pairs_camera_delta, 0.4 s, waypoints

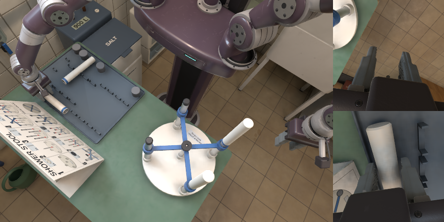R -550 -75 1014, -10 42 90, 60 -70 39, 38. L 373 101 698, -10 42 90, 96 27 -2, 36. Base. Camera 968, 10 -42 -90

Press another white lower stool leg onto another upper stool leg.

R: position x=+0 y=+0 z=+0 grip=-38 | L: position x=+0 y=+0 z=+0 | base forward=+0 left=+0 turn_left=+0.0
